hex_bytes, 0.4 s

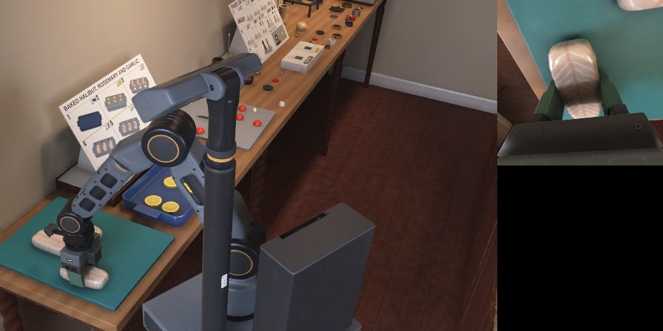R -349 1081 1065, 0 100 0, 34 0 94, 51. Base. Camera 1993, 4 56 83, 100 -6 0

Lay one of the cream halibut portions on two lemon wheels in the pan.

7C8A9659D7FF80381990A800800800
